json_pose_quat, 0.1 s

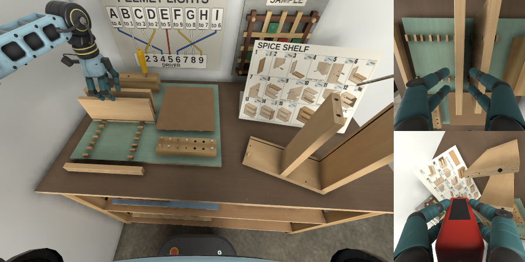R 364 -402 390, 64 0 -76, -59 64 -49, 29, tips 19 -22 130, 19 23 130, -19 26 130, -19 -25 130. L 579 305 161, -1 -1 -100, 100 -5 0, 34, tips 19 25 131, 19 -25 131, -19 -25 131, -19 25 131. Base. Head 0 52. Camera 129 -1 517, 61 0 -79, 0 -100 0
{"right": {"position": [0.364, -0.402, 0.390], "rotation": [0.311, -0.397, 0.852, -0.145], "gripper": 0.029, "thumb": [0.019, -0.022, 0.130], "index": [0.019, 0.023, 0.130], "middle": [-0.019, 0.026, 0.130], "ring": [-0.019, -0.025, 0.130]}, "left": {"position": [0.579, 0.305, 0.161], "rotation": [0.002, 0.726, 0.687, -0.006], "gripper": 0.034, "thumb": [0.019, 0.025, 0.131], "index": [0.019, -0.025, 0.131], "middle": [-0.019, -0.025, 0.131], "ring": [-0.019, 0.025, 0.131]}, "base": [0.000, 0.000, 0.000], "head": [0.000, 0.906]}

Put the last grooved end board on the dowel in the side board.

{"right": {"position": [0.363, -0.402, 0.391], "rotation": [0.312, -0.396, 0.851, -0.145], "gripper": 0.014, "thumb": [0.018, 0.013, 0.111], "index": [0.021, -0.029, 0.087], "middle": [-0.017, -0.028, 0.086], "ring": [-0.017, 0.029, 0.087]}, "left": {"position": [0.579, 0.306, 0.158], "rotation": [-0.002, 0.726, 0.688, -0.002]}, "head": [-0.002, 0.907]}
